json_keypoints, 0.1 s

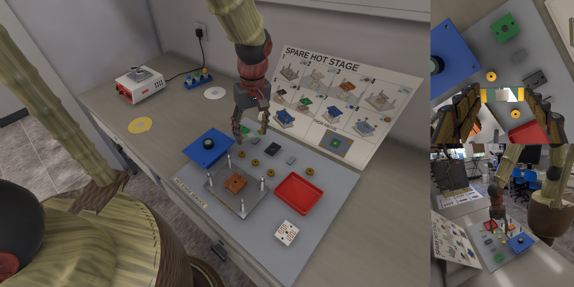R 273 492 129, 0 -1 -100, 86 51 0, 75. Base. Camera 335 0 615, -25 64 -73, 96 25 -10
{"arm": {"points": [272.9, 492.8, 248.8, 232.0, 467.3, 129.0, 314.1, 515.8, 128.6]}, "base": [0.0, 0.0, 0.000]}

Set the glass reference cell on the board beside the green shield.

{"arm": {"points": [279.1, 526.1, 241.8, 249.0, 490.1, 122.0, 309.0, 561.1, 121.6]}, "base": [0.1, -0.1, 0.000]}
